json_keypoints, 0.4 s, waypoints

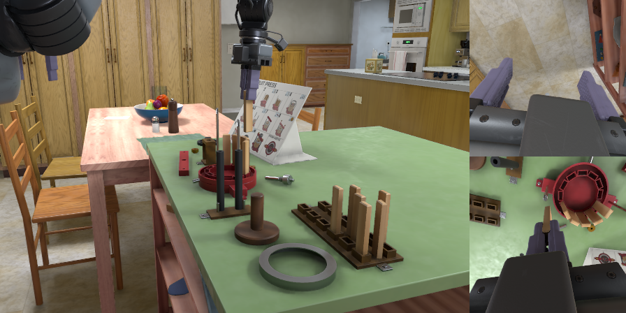R 389 -528 258, -9 6 -99, 60 80 -1, 8. L 387 63 297, 0 0 -100, 0 -100 0, 94. Base. Camera -613 -698 380, 94 19 -27, 20 -98 0
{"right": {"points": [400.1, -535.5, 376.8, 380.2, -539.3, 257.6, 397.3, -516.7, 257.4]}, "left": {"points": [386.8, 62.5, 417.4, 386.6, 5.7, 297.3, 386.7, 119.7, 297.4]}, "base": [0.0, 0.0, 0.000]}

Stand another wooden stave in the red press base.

{"right": {"points": [420.2, -508.1, 311.3, 402.7, -506.1, 192.2, 417.1, -491.8, 192.1]}, "left": {"points": [386.8, 62.5, 418.0, 386.7, 5.5, 298.0, 386.8, 119.5, 298.0]}, "base": [0.1, 0.1, 0.000]}
